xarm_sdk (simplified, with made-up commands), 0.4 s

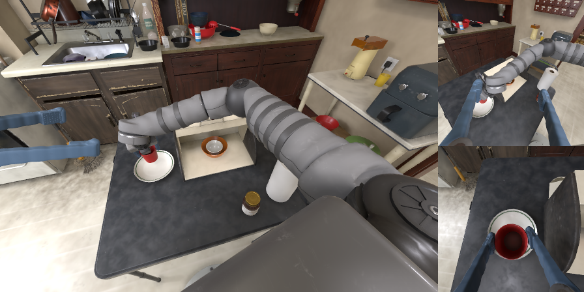R 662 2 874, 52 -1 -86, -1 -100 0, 66. L 432 89 1210, 37 -81 -45, -92 -39 -5, 124. Camera 89 -38 1426, 59 -33 -74, -49 -87 0
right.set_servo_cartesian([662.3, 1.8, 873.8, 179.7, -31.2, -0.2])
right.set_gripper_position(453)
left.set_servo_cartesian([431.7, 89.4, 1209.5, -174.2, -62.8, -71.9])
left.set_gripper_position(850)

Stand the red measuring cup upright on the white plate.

right.set_servo_cartesian([692.2, 6.4, 803.8, 179.9, -32.0, 0.8])
right.set_gripper_position(414)
left.set_servo_cartesian([431.7, 89.5, 1209.5, -174.3, -62.9, -71.9])
